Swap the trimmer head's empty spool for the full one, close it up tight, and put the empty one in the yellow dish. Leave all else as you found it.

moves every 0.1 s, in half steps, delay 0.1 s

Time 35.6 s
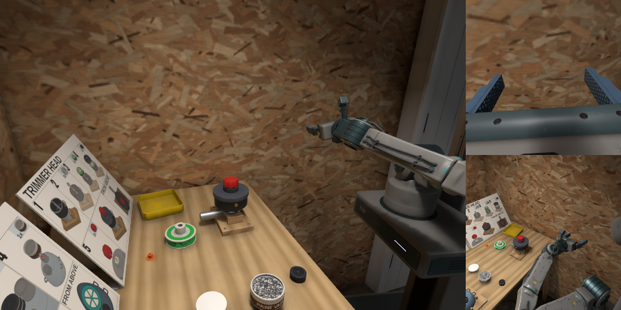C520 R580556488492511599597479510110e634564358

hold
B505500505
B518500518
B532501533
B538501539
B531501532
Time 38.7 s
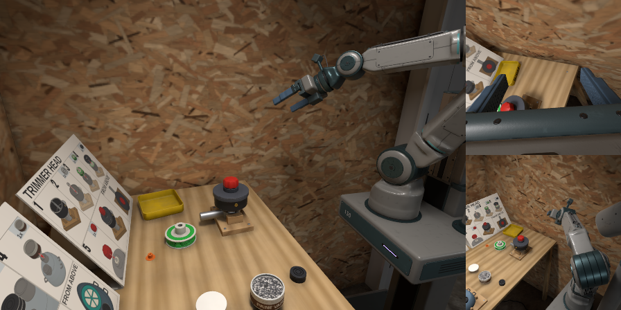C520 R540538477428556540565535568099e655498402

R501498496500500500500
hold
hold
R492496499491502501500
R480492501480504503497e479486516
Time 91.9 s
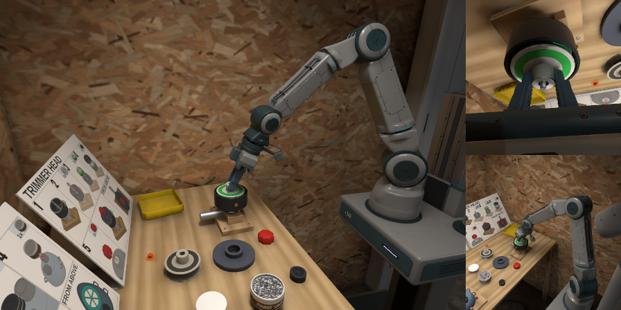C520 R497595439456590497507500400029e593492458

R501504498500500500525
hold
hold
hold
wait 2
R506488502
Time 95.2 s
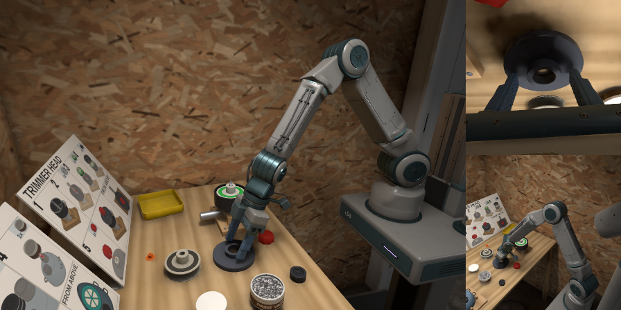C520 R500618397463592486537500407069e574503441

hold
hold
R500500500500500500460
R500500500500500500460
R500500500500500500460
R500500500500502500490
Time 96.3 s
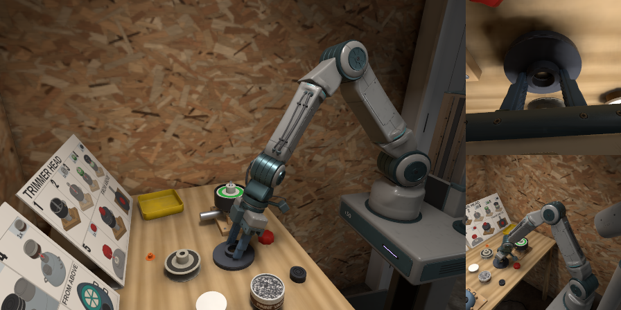C520 R500620397463592486536500407042e572504440

hold
hold
R500488500
R500470500
R499442502
R500418504
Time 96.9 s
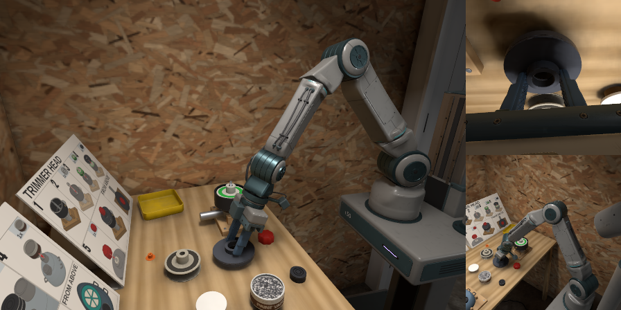C520 R500615397463592486536500407042e574503441

R500402513500502500500
R497398525500506500500e548468537
R495402541500510500500
R495410560500512500500
R495428577500516500500
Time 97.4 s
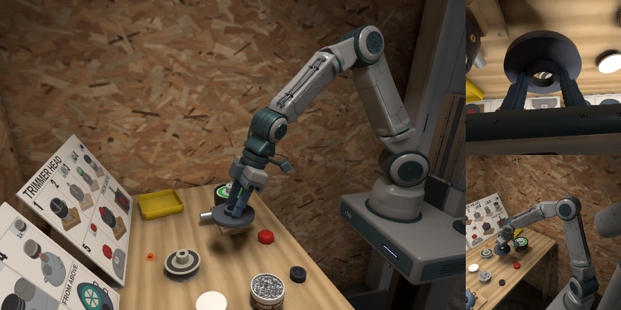C520 R499590404462592488531500405042e586494450

R493446593500520500500
R490464605500522500500
R493478609500522500500
R493496604500522500500
R494514590500518500500
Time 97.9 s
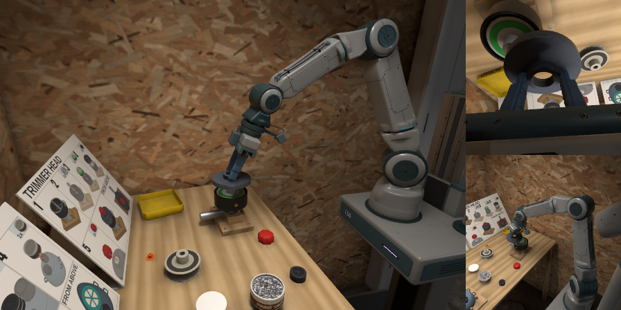C520 R498579430460592495513500401042e597489456

R497534554500512500500
R499548519
R499544502
R500534500e484508509
R502518501
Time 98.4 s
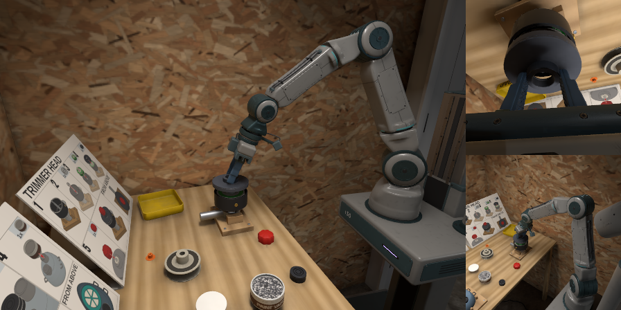C520 R497588439460592498506500400042e595491458

hold
hold
hold
R500500500
R499502497
R499506497
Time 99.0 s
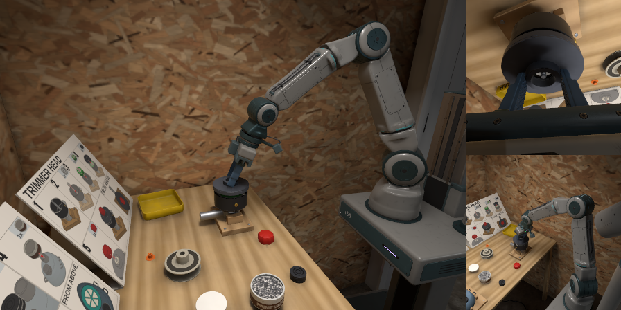C520 R497590439460592497506500400045e594491459

R500510500
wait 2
R500500500
hold
R500502500
R500506500
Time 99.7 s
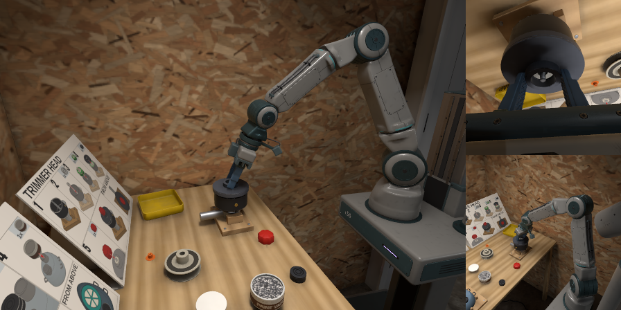C520 R497591439460592497506500400045e593492459

R500512500
R500516500
R502518501
R502520501
R500518500
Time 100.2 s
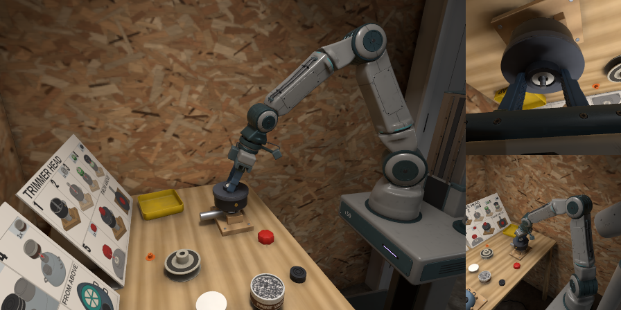C520 R497594439460592497506500400045e591492459

R500524500
R500528500
R500528500
R500526500
R500520500
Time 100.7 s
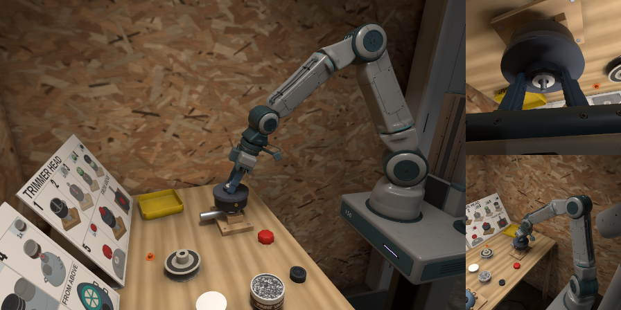C520 R497595439458591498506500400045e591492459

R500510500
R500502500
R500494500
hold
hold
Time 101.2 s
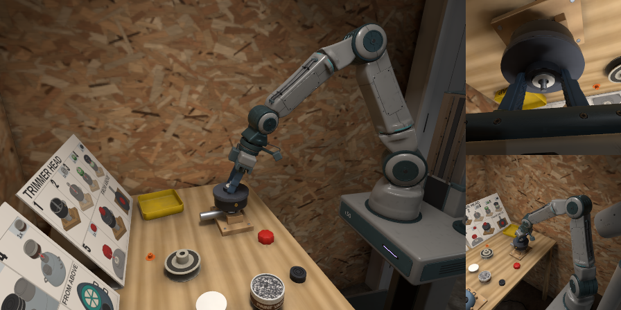C520 R497595439459591498506500400045e592492459

R500496500
R500498500501500498524
hold
hold
hold
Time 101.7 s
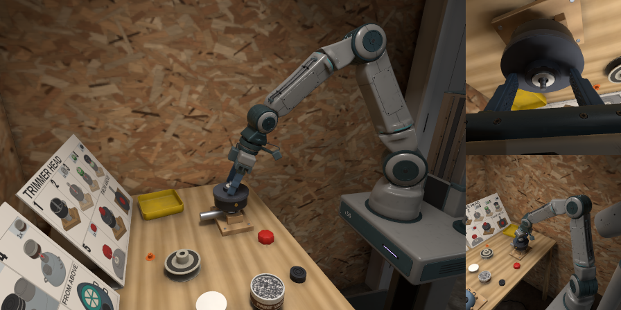C520 R497595439460592498506500400069e591492459

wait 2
R506490500
R513474500500498500500
R520456497501490498500
R527446491503478497500
R535462475511450493500
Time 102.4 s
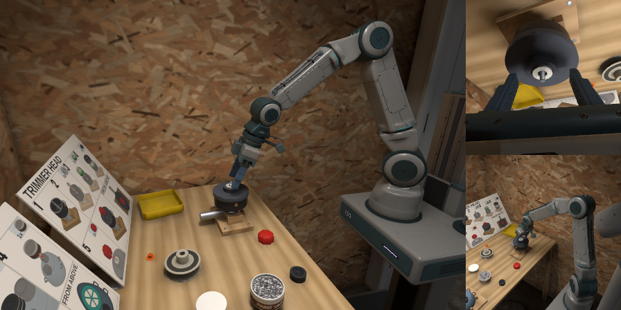C520 R500588439461592496511501401069e595490459

R541484458518422487500
R542498450521406484500e491508529
R542502450521402484497
R544508452521402484500
R544514452521402484500
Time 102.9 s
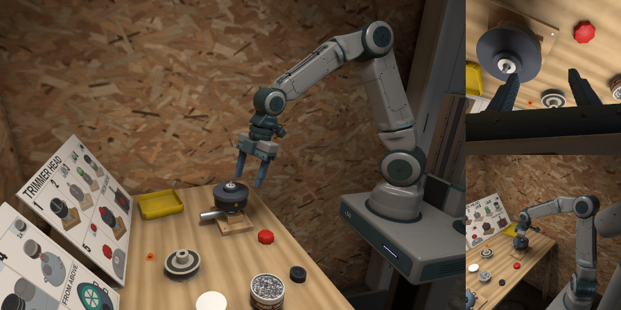C520 R510585429476596490571510430066e598490464

R543528454521402484500
R541546458519404484500
R535574464518418487500
R528594472514438490500
R519598484508462495500e433544503
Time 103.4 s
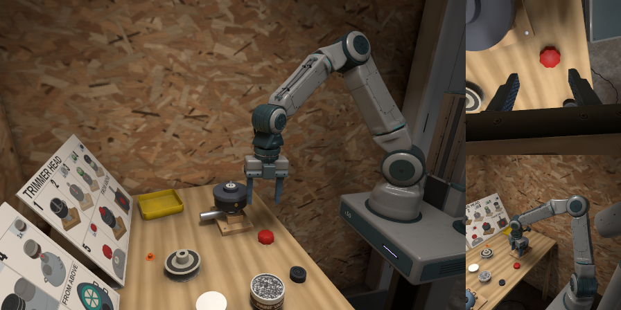C520 R522598417498600498599503516066e585497467

R509590493503480497500
R503566497
R503540499
R502518501
R499506502500500500500
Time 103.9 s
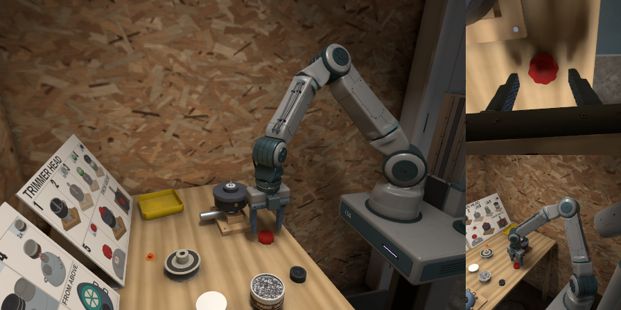C520 R524616415500600500596500529066e572506467

hold
hold
R501504498
R501512498
R501524498
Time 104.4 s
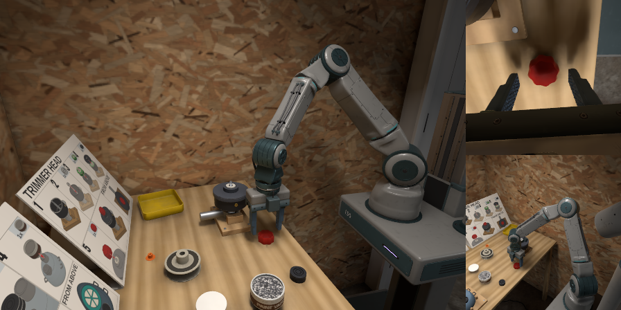C520 R523617415500600500596500529066e571506466

R500532500
R500528500
R500518500
R500508500
hold
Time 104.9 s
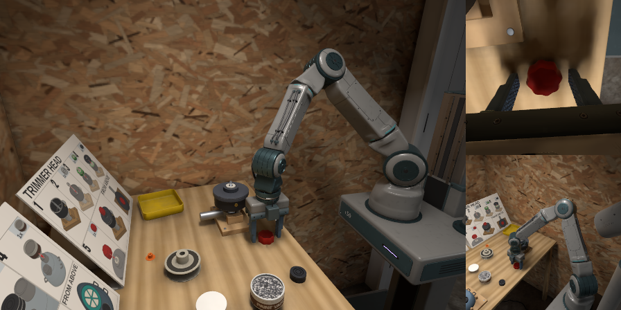C520 R523623415500600500596500529066e568509465

hold
R502500501500500500460
R502500501500500500460
R500500500500500500460
R500500500500500500460
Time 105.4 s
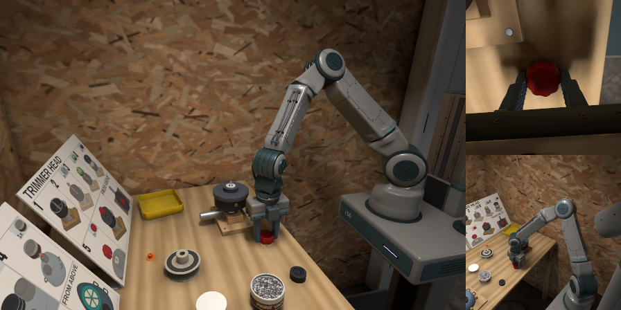C520 R523623415500600500596500529044e568509465

R500500500500500500490
R500500500500500500490
R500500500500500500490
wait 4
R500488500
R500472500
R499446502500498500500
R494424504500492500500
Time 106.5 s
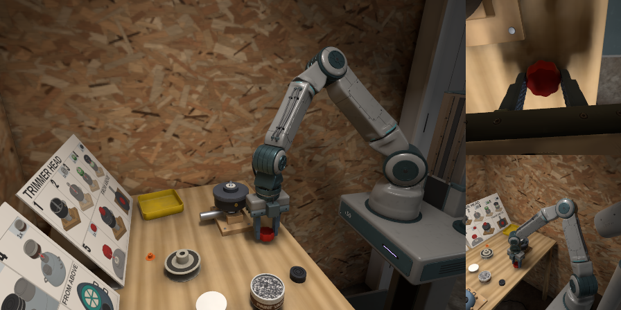C520 R523619415500600500596500529044e569508466

R487408512500478500500
R476404523500462500500e534484534
R463410535498442499500
R451420546498422499500
R444436552500410500500
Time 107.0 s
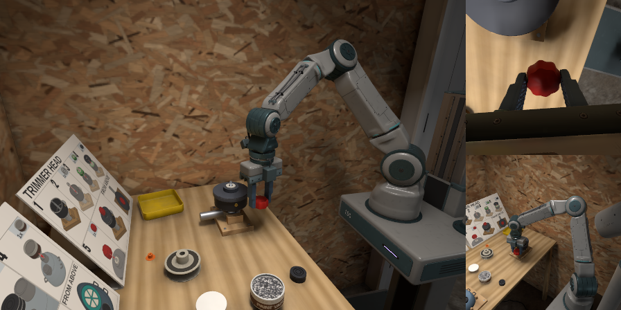C520 R517595420500600500580500560044e578503472

R441450555500404500500
R440460557500402500500
R442468557500406500500
R449484549500418500500e471548538
R457498540500432500500e474546531
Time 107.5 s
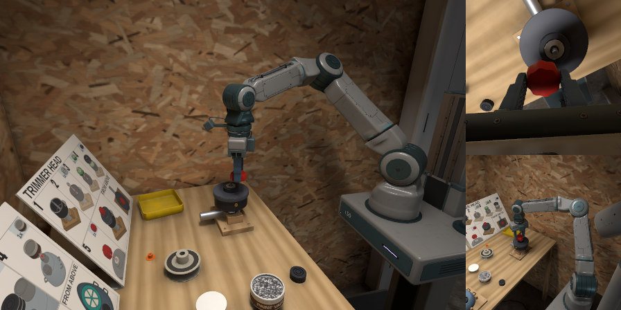C520 R504584434500600500513500599044e574512485

R474514522500458500500
R490522509502482501500
R499516502
hold
hold
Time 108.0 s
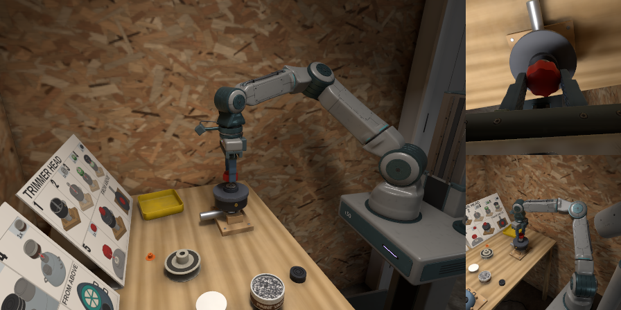C520 R498587439500600500480500598044e569519489

hold
R501502498
R503504499
R503510499
R500516500
R500520500
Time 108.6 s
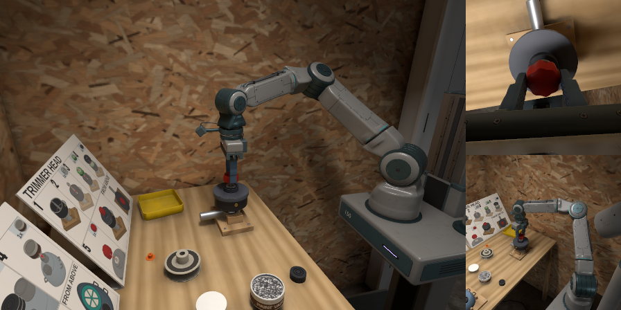C520 R498588439500600501480499598044e569519490

R500518500
R500512500
hold
hold
R500502500500530500500
